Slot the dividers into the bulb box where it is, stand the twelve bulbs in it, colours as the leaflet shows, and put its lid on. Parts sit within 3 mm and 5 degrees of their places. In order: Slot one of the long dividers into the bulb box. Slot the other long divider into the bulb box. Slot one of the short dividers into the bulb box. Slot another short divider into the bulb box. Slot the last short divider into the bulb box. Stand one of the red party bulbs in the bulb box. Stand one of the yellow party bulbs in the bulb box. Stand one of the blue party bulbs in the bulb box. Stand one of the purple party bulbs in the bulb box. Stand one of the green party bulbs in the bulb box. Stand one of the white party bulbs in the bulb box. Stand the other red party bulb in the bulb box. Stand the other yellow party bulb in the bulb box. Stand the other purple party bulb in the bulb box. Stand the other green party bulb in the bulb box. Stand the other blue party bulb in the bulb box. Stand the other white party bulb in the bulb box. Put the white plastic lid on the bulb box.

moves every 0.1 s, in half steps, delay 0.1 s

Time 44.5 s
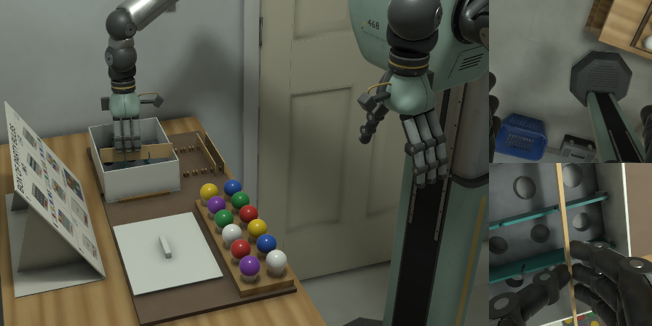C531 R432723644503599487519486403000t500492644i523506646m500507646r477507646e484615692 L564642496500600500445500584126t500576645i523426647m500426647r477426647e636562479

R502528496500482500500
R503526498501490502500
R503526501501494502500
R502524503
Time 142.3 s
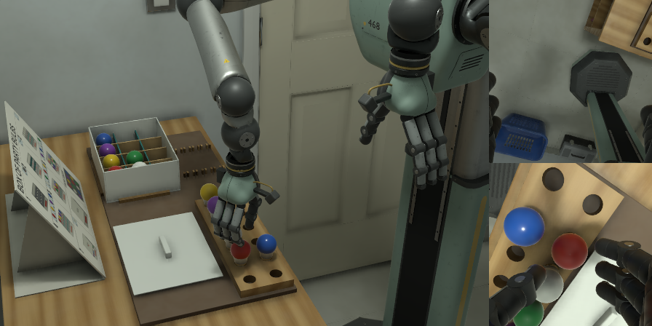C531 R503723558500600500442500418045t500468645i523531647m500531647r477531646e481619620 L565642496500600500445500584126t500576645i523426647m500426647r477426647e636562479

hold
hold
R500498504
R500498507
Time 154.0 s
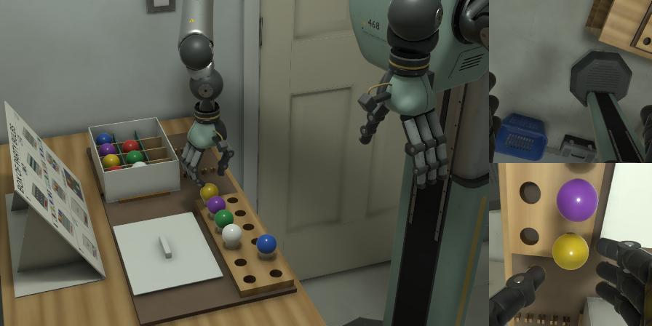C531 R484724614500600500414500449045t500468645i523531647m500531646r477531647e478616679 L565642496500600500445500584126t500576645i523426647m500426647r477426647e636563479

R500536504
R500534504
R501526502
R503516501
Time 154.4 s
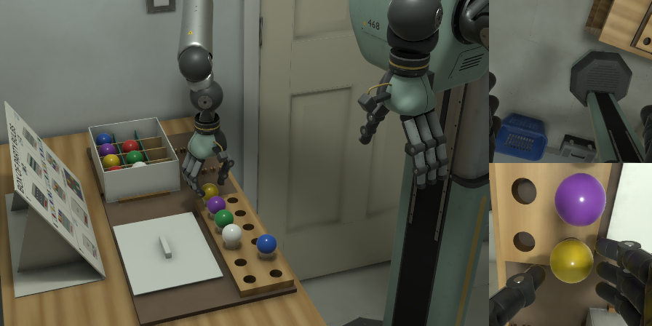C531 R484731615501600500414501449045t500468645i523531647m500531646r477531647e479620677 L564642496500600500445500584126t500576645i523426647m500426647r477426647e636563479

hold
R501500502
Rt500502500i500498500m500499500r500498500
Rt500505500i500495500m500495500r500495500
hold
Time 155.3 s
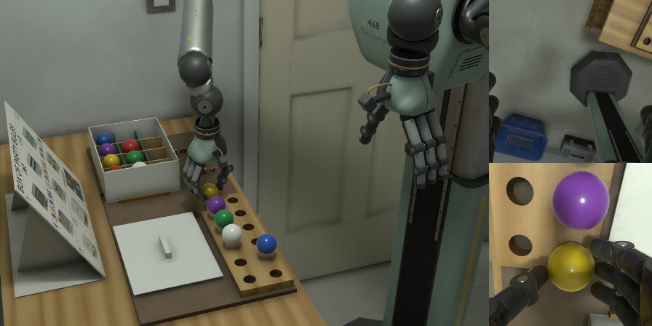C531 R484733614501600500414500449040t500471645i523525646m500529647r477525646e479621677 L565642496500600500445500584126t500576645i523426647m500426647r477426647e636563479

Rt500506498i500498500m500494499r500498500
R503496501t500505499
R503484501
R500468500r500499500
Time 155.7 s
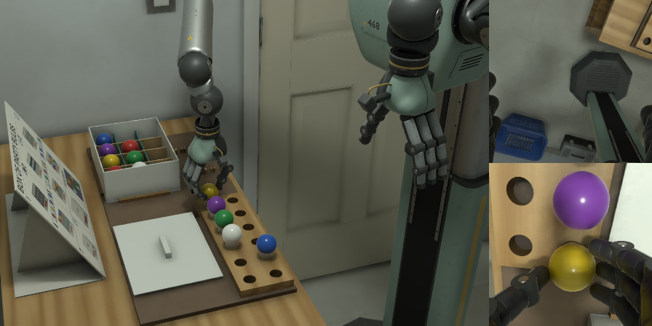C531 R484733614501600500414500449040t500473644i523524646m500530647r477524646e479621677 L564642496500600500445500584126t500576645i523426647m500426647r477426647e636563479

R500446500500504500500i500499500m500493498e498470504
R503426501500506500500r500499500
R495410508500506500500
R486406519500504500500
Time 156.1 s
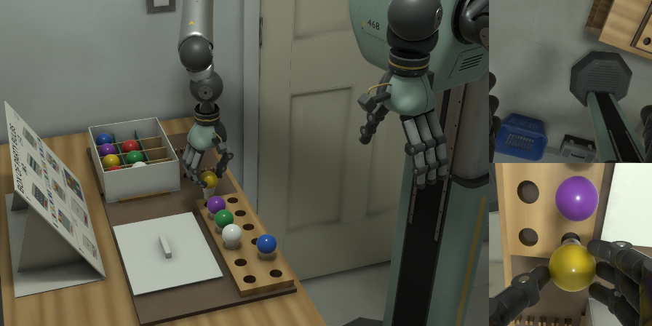C531 R484722614500600500413500451039t500473644i523523646m500530647r477524646e479615680 L564642496500600500445500584126t500576645i523426647m500426647r477426647e636563479

R463428545500504500500
R443462570
R431486581e529484560
R427496583500498500500
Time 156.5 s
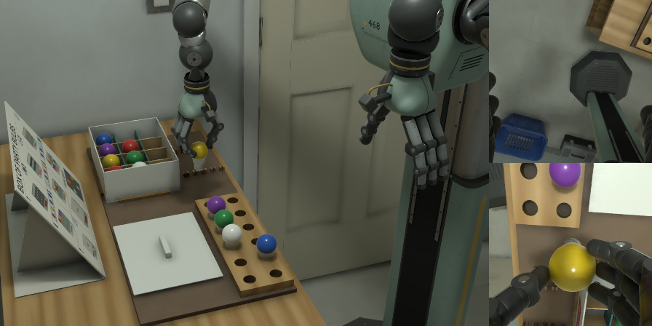C531 R476707623500600500412500453039t500473644i523523646m500530646r477523646e483609692 L565642496500600500445500584126t500576645i523426647m500426647r477426647e636563479

R429500582501496502500
R430500583
R432498582501498502500
R430498583
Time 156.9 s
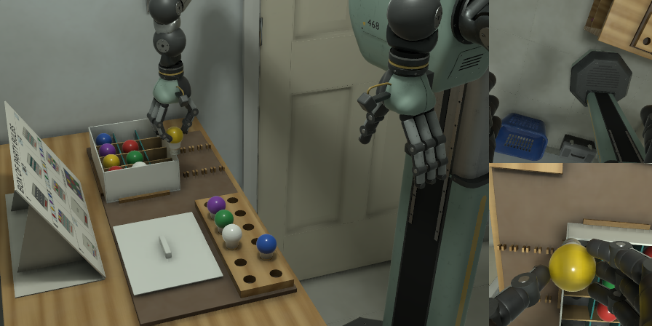C531 R458707644500600500412500452039t500473644i523523646m500530646r477523646e491608704 L564642496500600500445500584126t500576645i523426647m500426647r477426647e636563479

R430500583501498502500
R430500583
R430498583501498502500e500494500
R431498581
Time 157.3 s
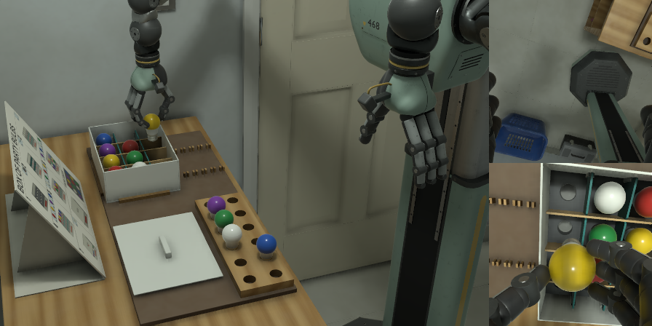C531 R444707659500600500413500451039t500473644i523523646m500530646r477523646e493608707 L564642496500600500445500584126t500576645i523426647m500426647r477426647e636563479

R431502581501498502500
R436514577
R453540556501502502500
R472564535501506502500
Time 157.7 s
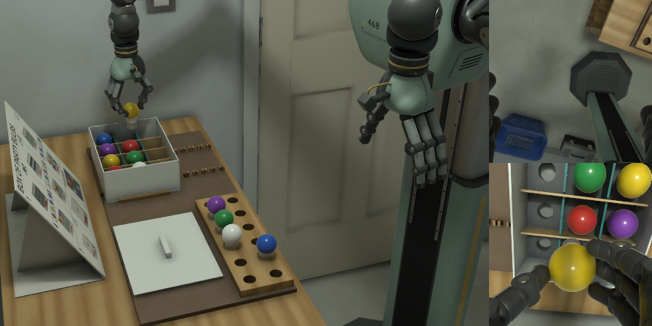C531 R428709677501600499414500450039t500473644i523523646m500530646r477523646e491609703 L564642496500600500445500584126t500576645i523426647m500426647r477426647e636562479

R489562516501506502500
R500542504501506502500
R504518500
R504504500
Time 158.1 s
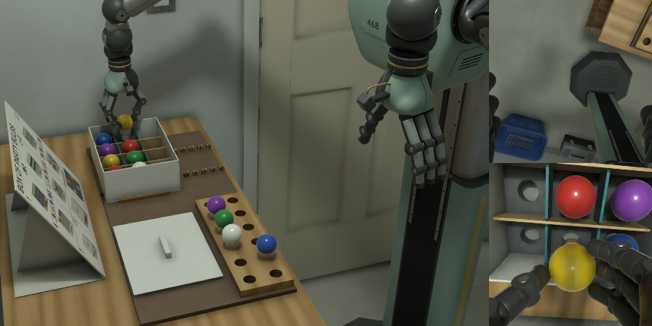C531 R424722681501600500411501453039t500473644i523523646m500530646r477523646e487614698 L564642496500600500445500584126t500576645i523426647m500426647r477426647e636562479

hold
hold
R501510502
R501524502
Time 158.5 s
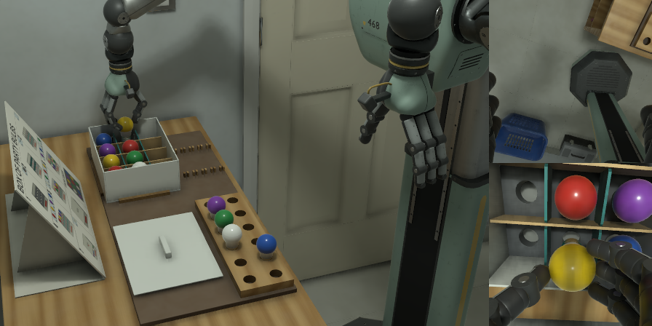C531 R424723681500600500411500454039t500473644i523523646m500530646r477523646e487614698 L564642496500600500445500584126t500576645i523426647m500426647r477426647e636562479

R503528501501500497500
R504524500
R503516501
R503512501
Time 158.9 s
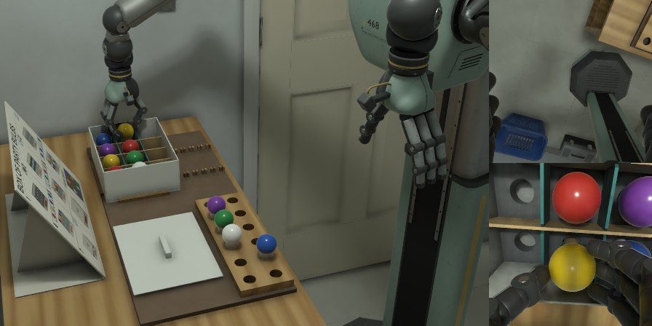C531 R424729681502600500411502454039t500473644i523523646m500530646r477523646e486617695 L564642496500600500445500584126t500576645i523426647m500426647r477426647e636562479

hold
hold
hold
Rt500502500m500496500
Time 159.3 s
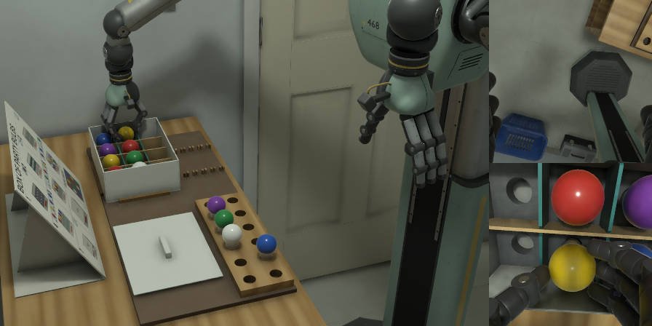C531 R424731682502600500411502454039t500473644i523523646m500530646r477523646e485618694 L564642496500600500445500584126t500576645i523426647m500426647r477426647e636562479

Rt500501500m500499500
R502486499t500499500i500501500m500501500r500501500e498488497
R503466498
R513450487
R531446463i500501500r500501500
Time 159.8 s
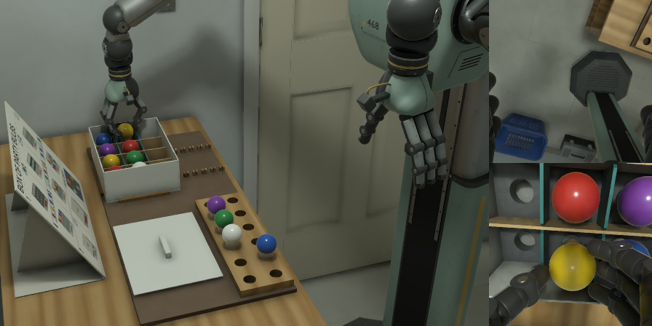C531 R424726681502600500411501454042t500472645i523524646m500531647r477524646e486616695 L564642496500600500445500584126t500576645i523426647m500426647r477426647e636563479

R547456441501498497500t500496500i500506500m500503500r500506500
R560478423503498493500i500506501m500502500r500506501
R565494413503498493500i500505501m500501500r500506501
R567500412503498493500m500499500e489496483
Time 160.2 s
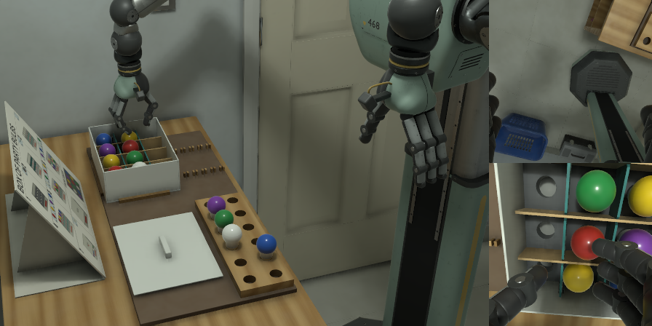C531 R435719668504600501412504453046t500469645i523529646m500533647r477529646e488612700 L565642496500600500445500584126t500576645i523426647m500426647r477426647e636563479

R568500413503498493500i500502500m500498500
R566498414501500494500i500501500
R569498415501500494500
R569498415501498494500
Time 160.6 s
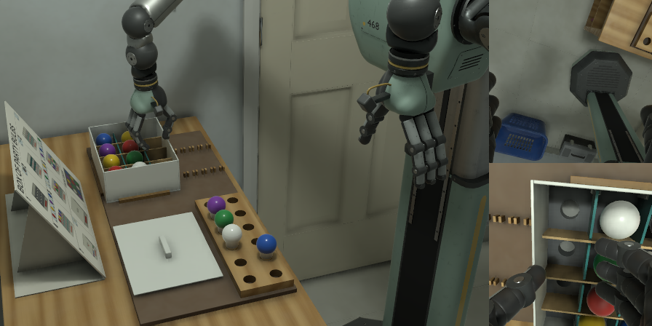C531 R449719649507600504412508452045t500468645i523531647m500531647r477531647e486612697 L564642496500600500445500584126t500576645i523426647m500426647r477426647e636563479

R568500413503498493500e476502451
R567500412503498493500e472504442
R567498412501498494500e472504437
R569498415501498494500
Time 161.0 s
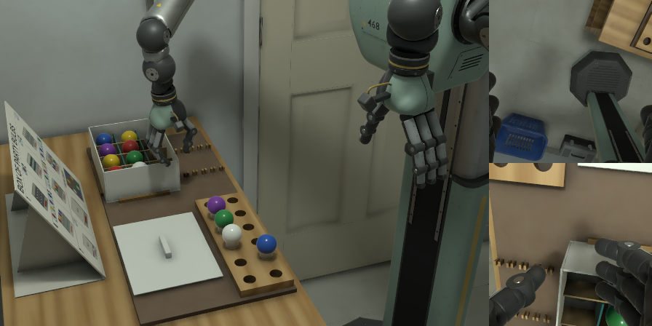C531 R464719630511599506414513451045t500468645i523531647m500531647r477531647e481613687 L564642496500600500445500584126t500576645i523426647m500426647r477426647e636563479

R569498415501498494500
R569498415503498493500
R566500417504498495500
R562506422502498496500
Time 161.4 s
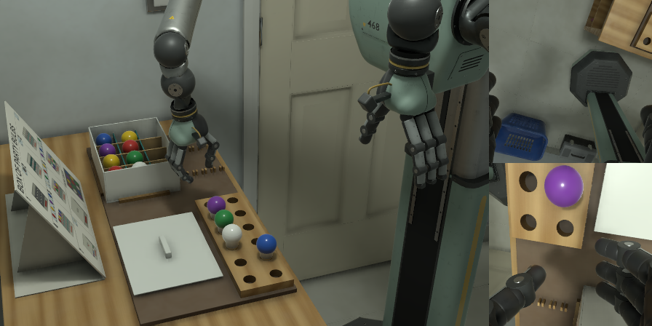C531 R480719610515599509415517450045t500468645i523531647m500531647r477531647e476616669 L565642496500600500445500584126t500576645i523426647m500426647r477426647e636563479

R550512437502500496500e493514433
R532516461501500497500e496512450
R519514481e499508472
hold
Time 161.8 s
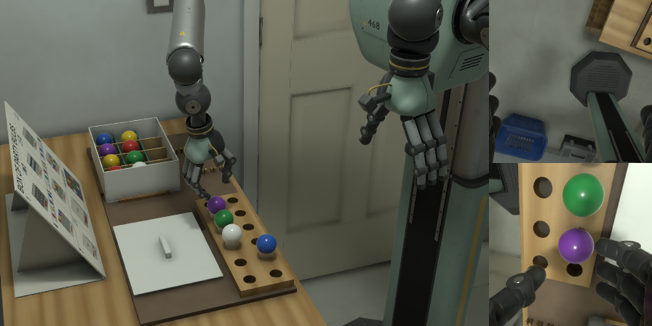C531 R488722600516598510416519450045t500468645i523531647m500531647r477531647e475618658 L565643495500600500445500584126t500576645i523426647m500426647r477426647e636563479

R501500502
hold
hold
hold
hold
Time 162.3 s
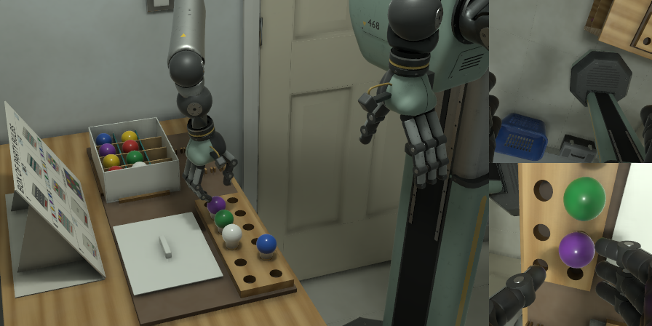C531 R488723600517598510416519450045t500468645i523531647m500531647r477531647e475618658 L565642496500600500445500584126t500576645i523426647m500426647r477426647e636562479

R501500502
R499500503
hold
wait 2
R504512502
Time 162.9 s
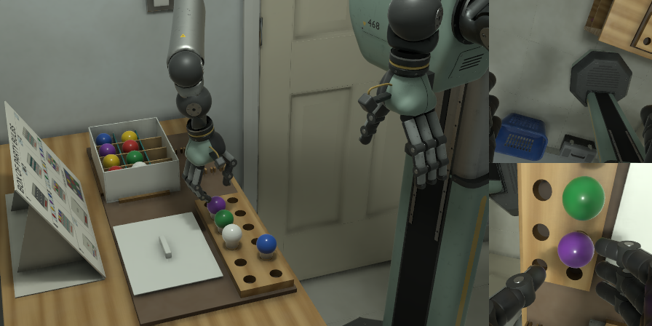C531 R487723600517598510416519450045t500468645i523531647m500531647r477531647e475619658 L565642496500600500445500584126t500576645i523426647m500426647r477426647e636562479

R504528502
R502536503
R500538504
R502532503
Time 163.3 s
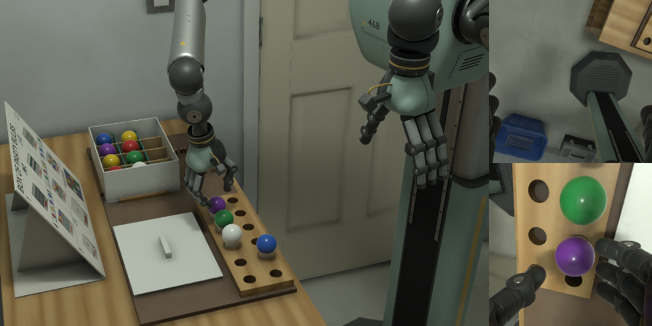C531 R488728600517598510416520450045t500468645i523531647m500531647r477531647e475621657 L565642496500600500445500584126t500576645i523426647m500426647r477426647e636562479

R502522503
hold
hold
Rt500501501i500498500m500498500r500498500
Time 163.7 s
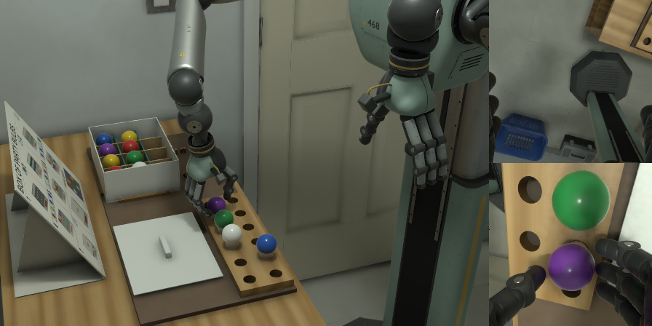C531 R488733600517598510416520450045t500468645i523531647m500531647r477531647e476624656 L565642496500600500445500584126t500576645i523426647m500426647r477426647e636562479

Rt500504500i500495500m500495500r500495500
Rm500495500r500495500
Rt500505500i500495500m500495500r500495500
Rt500502500i500500499m500499500r500499500
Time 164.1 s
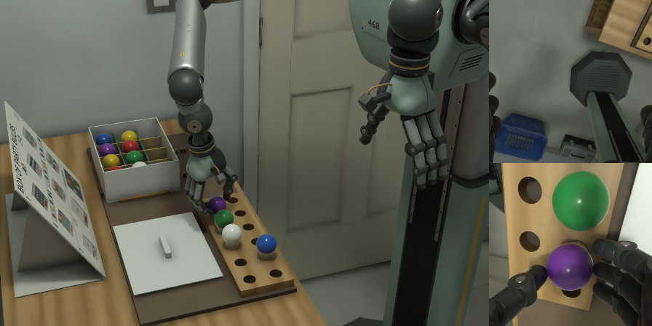C531 R488733600517598510416519450041t500470645i523527647m500528647r477527647e476624656 L565642496500600500445500584126t500576645i523426647m500426647r477426647e636562479

R501500502t500505499i500499499m500497499r500499499
Rt500506498r500499499
Ri500499500m500496499
R501496502t500506499i500498500m500494499r500498500
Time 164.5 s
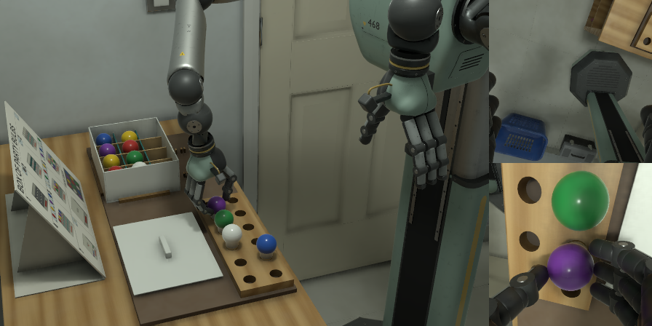C531 R488733600517598510416519450039t500472644i523525646m500529647r477525646e476624656 L565642496500600500445500584126t500576645i523426647m500426647r477426647e636562479

R501484502t500505499m500493499
R503468501
R503446501500506500500i500499500m500492498r500499500
R502428503500512500500i500499500e496462519
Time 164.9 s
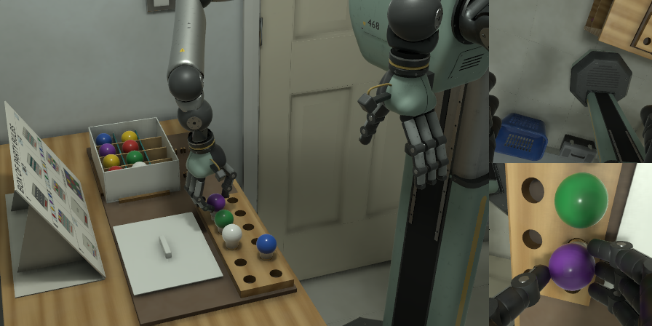C531 R488730600517598510416519450039t500473644i523524646m500529647r477523646e475623657 L564642496500600500445500584126t500576645i523426647m500426647r477426647e636562479

R495412508500518500500e494442520
R486408519502524499500e499432532
R470428538501530497500e505450552
R455458560499536498500
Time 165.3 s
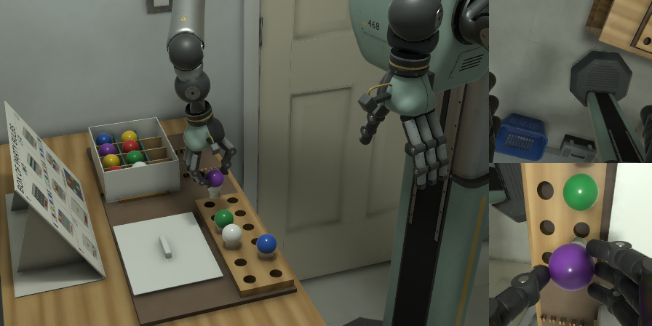C531 R486712602517598508410519461039t500473644i523523646m500529647r477523646e475611663 L565642496500600500445500584126t500576645i523426647m500426647r477426647e636562479

R447486572500536500500
R440494577500536500500
R438500578500536500500
R438500578500538500500
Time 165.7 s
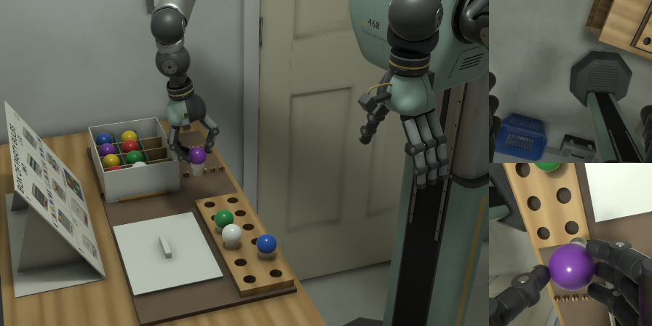C531 R475707616519598502403519487039t500473644i523523646m500529647r477523646e478608680 L565642496500600500445500584126t500576645i523426647m500426647r477426647e636562479

R442498576500538500500
R442500576503536501500e519496537
R445508574503536501500e514498529
R451518565501536502500e514506525
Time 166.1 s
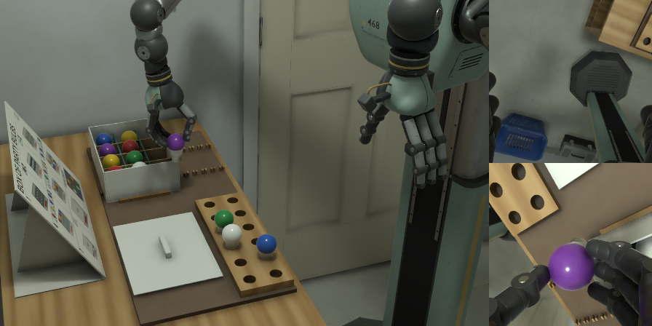C531 R461707632520598497403520515039t500473644i523523646m500529647r477523646e484609692 L565642496500600500445500584126t500576645i523426647m500426647r477426647e636563479

R465544549498534501500e511520517
R481564529500530500500e503532501
R491558513501522502500e498528494
R499540503501514502500e497516492
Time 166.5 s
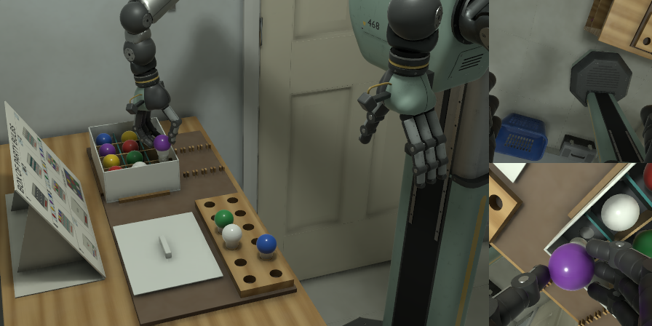C531 R453716642519598492410520539039t500473644i523523646m500529647r477523646e486612696 L564642496500600500445500584126t500576645i523426647m500426647r477426647e636562479

R503518501
hold
hold
R503498501
